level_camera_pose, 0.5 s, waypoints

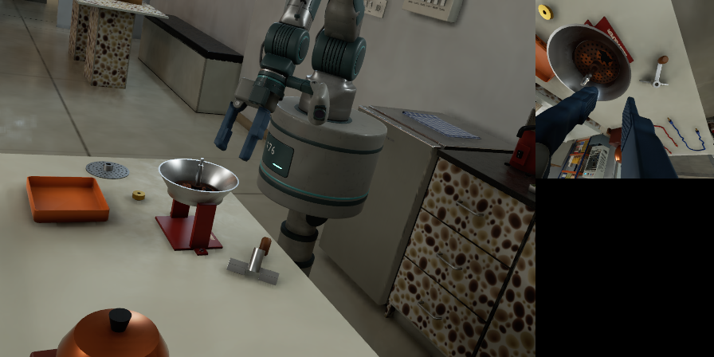R 29 364 1073, -18 90 -41, 91 0 -41, 42. Camera 580, 8 35 93, 98 -22 0
R507591518482590459591500459042

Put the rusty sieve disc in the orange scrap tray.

R493595525478590463586500449042
